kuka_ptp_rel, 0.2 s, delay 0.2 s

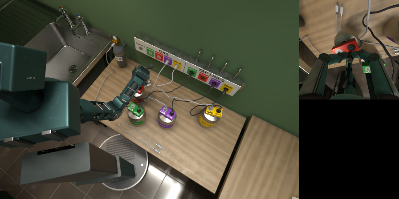R joints 57 19 105 37 -99 142, 366 -300 277, 3 11 -99, -100 5 -3, 12, tips 0 -12 150, 14 8 150, -12 7 150. Torso joints 822. Base. Camera -214 -284 1293, 40 -6 -91, -19 -98 -2

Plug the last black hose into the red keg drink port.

PTP_REL {A1 1.00, A2 -1.81, A3 0.52, A4 1.15, A5 2.00, A6 -1.21}
GRIP(25.8)
